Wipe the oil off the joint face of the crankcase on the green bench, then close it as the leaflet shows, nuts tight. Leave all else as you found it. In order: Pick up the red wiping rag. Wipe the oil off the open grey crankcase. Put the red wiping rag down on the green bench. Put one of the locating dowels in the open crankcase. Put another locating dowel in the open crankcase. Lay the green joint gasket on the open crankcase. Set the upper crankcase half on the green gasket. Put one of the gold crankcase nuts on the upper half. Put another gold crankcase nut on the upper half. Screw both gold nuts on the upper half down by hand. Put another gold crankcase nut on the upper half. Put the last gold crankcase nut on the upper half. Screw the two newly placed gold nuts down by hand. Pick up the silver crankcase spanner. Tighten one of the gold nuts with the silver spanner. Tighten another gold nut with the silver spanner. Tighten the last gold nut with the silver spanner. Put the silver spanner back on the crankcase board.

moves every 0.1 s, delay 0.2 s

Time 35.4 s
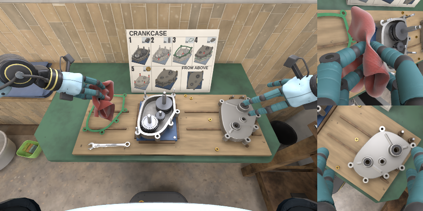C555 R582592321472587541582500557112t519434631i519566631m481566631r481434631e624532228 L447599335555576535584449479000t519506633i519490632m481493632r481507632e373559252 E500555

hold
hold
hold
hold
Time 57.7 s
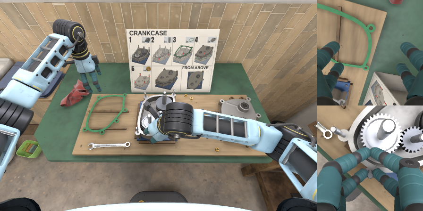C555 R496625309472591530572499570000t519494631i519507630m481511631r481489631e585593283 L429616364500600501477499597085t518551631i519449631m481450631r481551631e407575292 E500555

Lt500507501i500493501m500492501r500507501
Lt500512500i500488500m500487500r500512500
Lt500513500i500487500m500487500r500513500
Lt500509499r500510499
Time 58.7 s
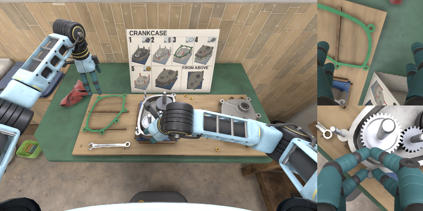C555 R496625309472591530572499570000t519494631i519507630m481511631r481489631e585593283 L429616364500600501477499597112t518566631i519434631m481434631r481566631e407575292 E500555

Rt500489500i500511500m500507500r500494500 L501527498t500489500i500511500m500511500r500489500
Ri500510501m500507500r500493500 L500536498t500489500i500511500m500510500r500489500
Rr500495500 L500542498t500489496i500511498m500511499r500489498
L500542499t500489490i500511493m500510494r500489493
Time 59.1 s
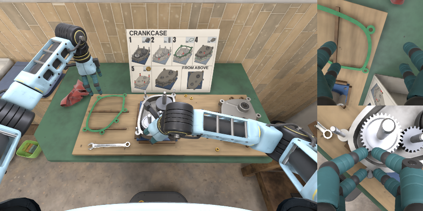C555 R496625309472591530572499570012t519486631i519513630m481514631r481485631e584593283 L429622364500600500477500597088t518552631i519447631m481447632r481553631e408577291 E500555

Rm500501500 L500536499t500485484i500512487m500511488r500488487
L500528498t500485484i500516483m500516482r500484483
L500516498t500488487i500514485m500514484r500486485
R500499499t500499500i500502500m500501500r500499500 L501507498t500495495i500510489m500511488r500490489
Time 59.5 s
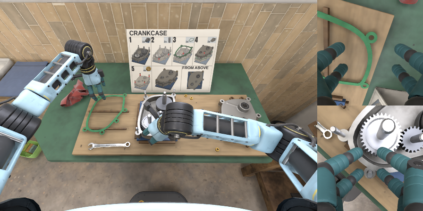C555 R496625309472591530572499570019t519482631i519517631m481518631r481482631e585593283 L429636364500600500477500597057t518535620i519461624m481460625r481539624e410581290 E500555

R500495499 Lt500498497i500504495m500504495r500496495
R500489499 Lt500499499i500502497m500503497r500498497
R501479499 Lt500498499i500501500m500502500r500499500
R502470500 Lt500496498i500505498m500506498r500494498
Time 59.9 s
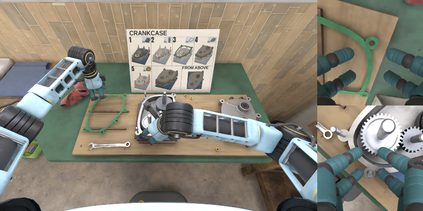C555 R495624309472591530572499570022t519481631i519519631m481519631r481481631e584592284 L429639364500600501477499597036t518526610i519473611m481473611r481527611e410582289 E500555

R508467500 Lt500498499i500502499m500502499r500498499
R516470501 Lt500497498i500506497m500505497r500494497
R528478503 Lt500502501i500498500m500498500r500502500
R540486506t500493500i500506500m500506500r500494500e534490486
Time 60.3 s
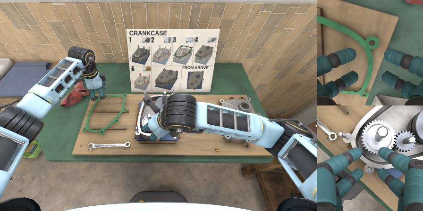C555 R497615309472591530572499570022t519481631i519519631m481519631r481481631e585589286 L429639364500600501477499597031t518523609i519476610m481477610r481523610e410582289 E500555

R550492508t500487500i500513500m500513500r500487500e544488477
R557495509499499499500e550484470 L501499499500499500500
R562497512498499498500
R565497514497498497500
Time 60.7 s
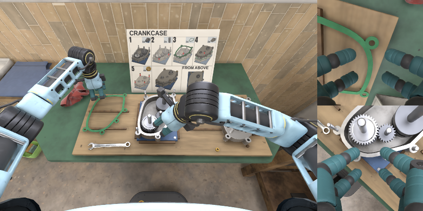C555 R513610312472591530571499570041t519471631i519528631m481528631r481472631e598585279 L429639364500600500477500597034t518525610i519475610m481475610r481525610e410582289 E500555

R566497519497497495500
R564498521496496494500
R560499523495495493500
R556499523494495493500
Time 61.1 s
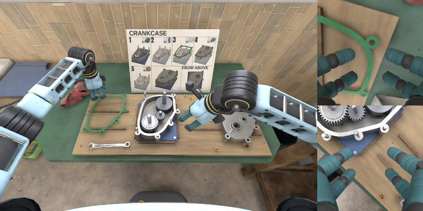C555 R532609317474593526569499572048t519468631i519532631m481532631r481468631e614575268 L429639364500600500476500597035t518525610i519474610m481475610r481525610e410582290 E500555

R554499523494495492500
R553499522494495492500
R553499522494495492500
R553499522494495492500
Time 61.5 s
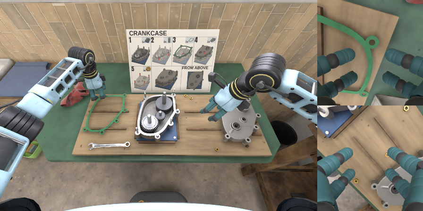C555 R552609325480596518564499576048t519468631i519532631m481532631r481468631e618569264 L429639364500600500476500597035t518525610i519474610m481475610r481525610e410582290 E500555

R553499522495495492500
R553499522495494492500
R552500522495494491500
R551500522495495491500
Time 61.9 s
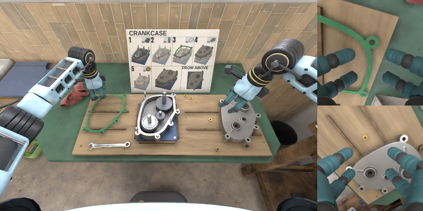C555 R570609333488599510559499580048t519468631i519532631m481532631r481468631e618567264 L429639364500600500476500597035t518525610i519474610m481475610r481525610e409582289 E500555

R547500520495495492500
R540499517496496493500
R530499512497497494500
R519499507498498496500
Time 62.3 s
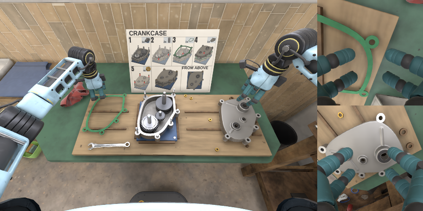C555 R590609341496600502553500585048t519468631i519532631m481532631r481468631e617566268 L428639364500600500476499597035t518525610i519474610m481475610r481525610e409582289 E500555

R510500504499499497500
hold
hold
hold
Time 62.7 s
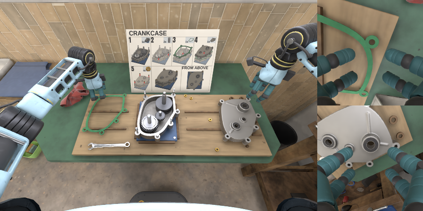C555 R595609343499600500552501586048t519468631i519532631m481532631r481468631e616566270 L428639364500600500476500597035t518525610i519474610m481475610r481525610e409582289 E500555

hold
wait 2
R498499499
hold
hold
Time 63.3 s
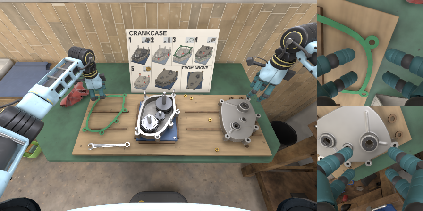C555 R595609343500600500552500586048t519468631i519532631m481532631r481468631e615566270 L428639364500600500476500597035t518525610i519474610m481475610r481525610e409582289 E500555

hold
L500504499
L500510499
L500516499500501500500
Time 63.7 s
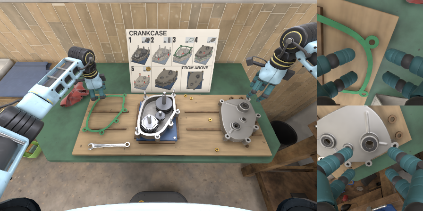C555 R595609343500600500552500586048t519468631i519532631m481532631r481468631e615566270 L429639364500600500476500597035t518525610i519474610m481475610r481525610e409582289 E500555

L499518499
L499517498
L499513498
L500508498
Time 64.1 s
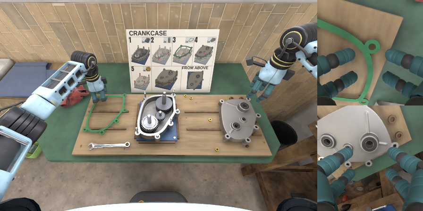C555 R595609343500600500552500586048t519468631i519532631m481532631r481468631e615566270 L428645364500600500477500597035t518525610i519474610m481475610r481525610e411583289 E500555

hold
hold
Lt500497499i500504499m500503499r500496499
hold
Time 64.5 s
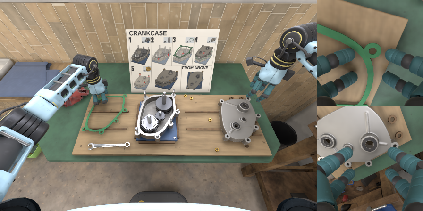C555 R595609343500600500552500586048t519468631i519532631m481532631r481468631e615566270 L429648364500600500477500597035t518525610i519474610m481475610r481525610e412584289 E500555

L499499499t500497499m500503499
Lt500495500i500505500m500505500r500495500
Lt500495500i500505500m500505500r500495500
Lt500495500i500505500m500505500r500495500
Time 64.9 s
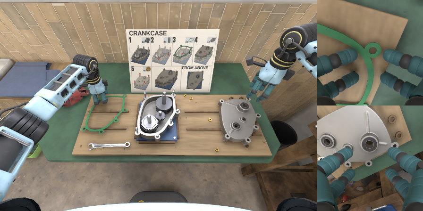C555 R595609343500600500552500586048t519468631i519532631m481532631r481468631e615566270 L428648364500600500477500597027t518522609i519478609m481478609r481521609e412584289 E500555

Lt500495500i500505500m500505500r500495500
Lt500495500i500505500m500505500r500495500
Lt500500499i500505500m500505500r500495500
Lt500500499i500506499m500505500r500495500
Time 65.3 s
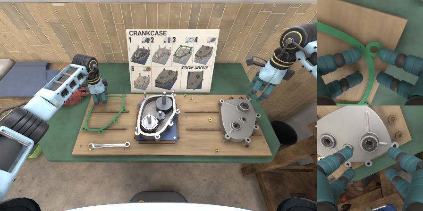C555 R595609343500600500552500586048t519468631i519532631m481532631r481468631e615566270 L428647364500600500477500597018t518517610i519482610m481484609r481515609e412584289 E500555

Li500506499m500505500r500495500
Li500506499m500505500r500495500
Li500506499m500505500r500495500
Li500506499m500505500r500495500
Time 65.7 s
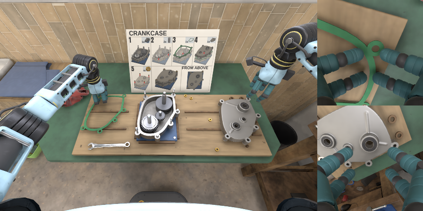C555 R595609343500600500552500586048t519468631i519532631m481532631r481468631e615566270 L428647364500600500477500597018t518519611i519485610m481489609r481510609e412584289 E500555

Li500507498m500505500r500496500
Li500507499
Li500506499
Lt500498499i500502499m500503498r500497498
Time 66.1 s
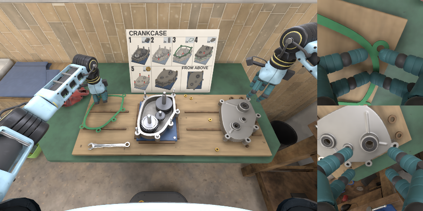C555 R595609343500600500552500586048t519468631i519532631m481532631r481468631e615566270 L429647364500600500477500597010t518517609i519492609m481493610r481506610e412584289 E500555

Lt500496498i500503497m500505496r500494496
Lt500495500i500502500m500502499r500498499
Lt500495500m500502499r500498499
Lt500496501
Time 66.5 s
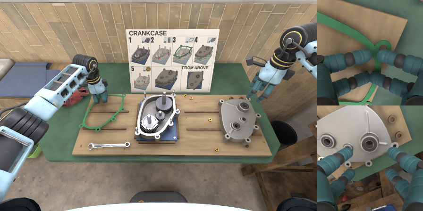C555 R595609343500600500552500586048t519468631i519532631m481532631r481468631e615566270 L428647364500600500477500597002t518514608i519495608m481494610r481506610e412584289 E500555

Lt500495501
L500498499t500495500
L500496499t500495500
L500493499t500499499i500502499m500503498r500497498
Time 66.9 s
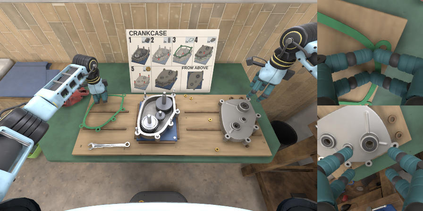C555 R595609343500600500552500586048t519468631i519532631m481532631r481468631e615566270 L428647364500600500477500597000t518509610i519496609m481494610r481506610e412584289 E500555

L499490498t500498498i500503498m500505497r500495497
L499481498m500504497r500496497
L499470498
L499454499i500503498
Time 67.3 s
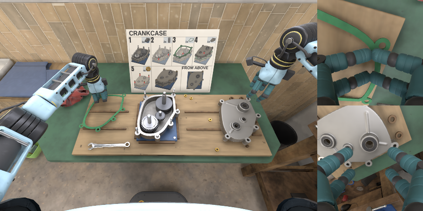C555 R595609343500600500552500586048t519468631i519532631m481532631r481468631e615566270 L429644364500600500477499597000t518508609i519495610m481494610r481506610e410583289 E500555

L500442499t500499499r500497497
L500434498m500503497e495482507
L502432498i500502498
L511440496
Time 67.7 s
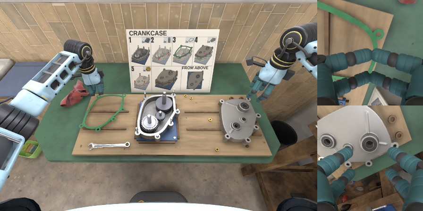C555 R595609343500600500552500586048t519468631i519532631m481532631r481468631e615566270 L429624364500600501477499597000t519508609i519496609m481494610r481506610e407578290 E500555

L523453495r500498498
L541471492m500502498e510484512
L556484490e514486513
L566494488499501499500e519488514
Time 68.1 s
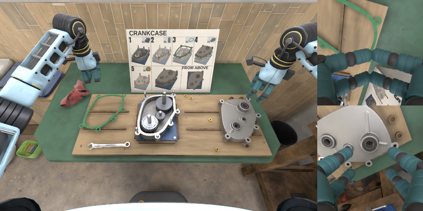C555 R595609343500600500552500586048t519468631i519532631m481532631r481468631e615566270 L435609363500600501477499597000t519508609i519496609m481494609r481506609e408573293 E500555

L569498487e525492515
L571499486t500499499r500498498
L571499486
L571499486m500502498
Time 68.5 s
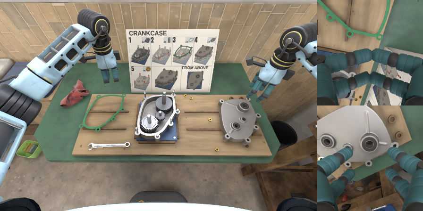C555 R595609343500600500552500586048t519468631i519532631m481532631r481468631e615566270 L458608359500600500478500597000t519508609i519496609m481494609r481506609e415570298 E500555

L568500487i500501498
L558502489500501500500t500499499
L545506491
L527517494r500499499
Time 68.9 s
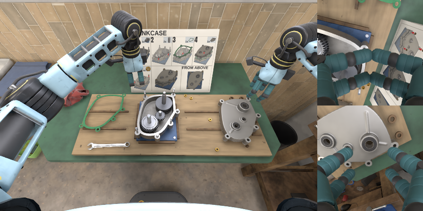C555 R595609343500600500552500586048t519468631i519532631m481532631r481468631e615566270 L481608355500600500478500598000t519508609i519495609m481494609r481506609e429569302 E500555

L513527496
L503530498i500502499m500501498
L499525499
L499515499
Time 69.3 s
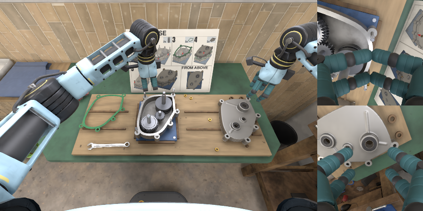C555 R594609343500600500552500586048t519468631i519532631m481532631r481468631e615566270 L489615354499600500479500598000t519508609i519495608m481494609r481507609e434572302 E500555

L499507498m500502499
hold
hold
hold
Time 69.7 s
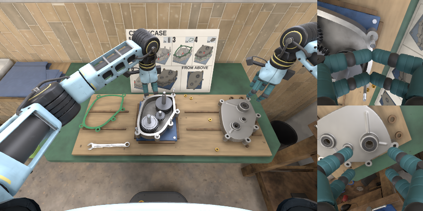C555 R594609343500600500552500586048t519468631i519532631m481532631r481468631e615566270 L489620354500600500479500598000t519508609i519495608m481493608r481507609e434573301 E500555

hold
L499499499
hold
L498498499
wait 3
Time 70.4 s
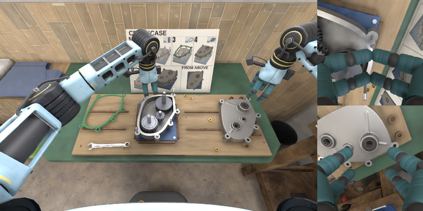C555 R594609343500600500552500586048t519468631i519532631m481532631r481468631e615566270 L489619354500600500479500598000t519508609i519495608m481493608r481507609e434573301 E500555

hold
L494499500t500501500i500499500m500500499r500501500
L487498500t500508501i500491501m500491501r500509501
L474497501t500514501i500481502m500481502r500519502
L461497502t500517501i500480501m500480501r500520501
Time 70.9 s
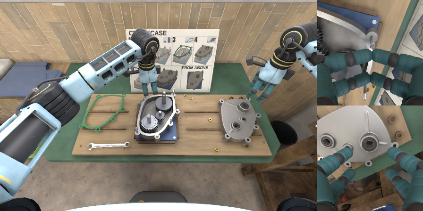C555 R594609343500600500552500586048t519468631i519532631m481532631r481468631e615566270 L488619354500600500479500598000t519509609i519495609m481493608r481507609e432573301 E500555

L449497504r500514500
L440500505t500506500m500493500
L437506507499500500500i500497500m500498500
L439512509498501500500r500501500
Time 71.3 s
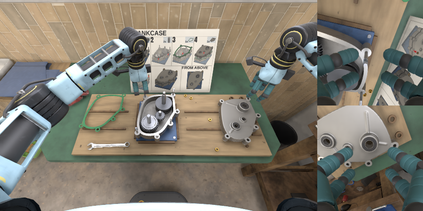C555 R594609343500600500552500586048t519468631i519532631m481532631r481468631e615566270 L475618355500600500479500598034t518526610i519476610m481474610r481526610e421574299 E500555

L445518511498501500500m500499500
L452522511498501500500r500501500
L457524511498501500500
L458524510498501500500t501500500m500500501r500500501
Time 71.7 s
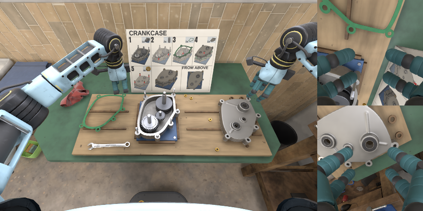C555 R595609343500600500552500586048t519468631i519532631m481532631r481468631e615566270 L455623359500600498480502598035t518526610i519474610m481474610r481526610e413574295 E500555

L459524511498502500500t501500500m500500501r500500501
L459524510t499500500m500501500r500500501
L460524510498501501500t499500500m500500499r500500499
L463522509499501501500r500500499
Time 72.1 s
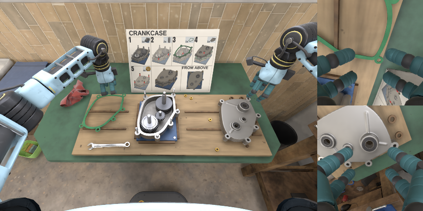C555 R595609343500600500552500586048t519468631i519532631m481532631r481468631e615566270 L441631363501600495481505598035t519526610i519474610m481474611r481526610e412574294 E500555

L470517507499501501500
L479512505
hold
L495502500
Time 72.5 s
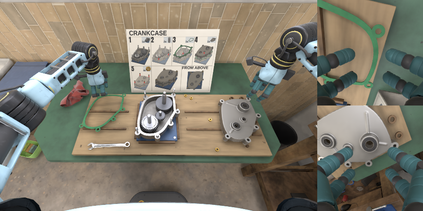C555 R595609343500600500552500586048t519468631i519532631m481532631r481468631e615566270 L429639366501600492483508598035t518526610i519474610m481475610r481525610e414574295 E500555

hold
L500499499500500500500
L500499499
hold
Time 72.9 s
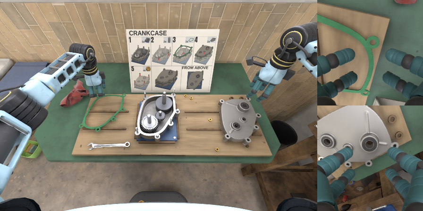C555 R595609343500600500552500586048t519468631i519532631m481532631r481468631e615566270 L427640367500600493483507598035t518526610i519474610m481475610r481525610e414574296 E500555

hold
hold
hold
L500500498
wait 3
L500502498t500502502i500498502m500497502r500502502
L500504498
L500507499m500498502r500502502
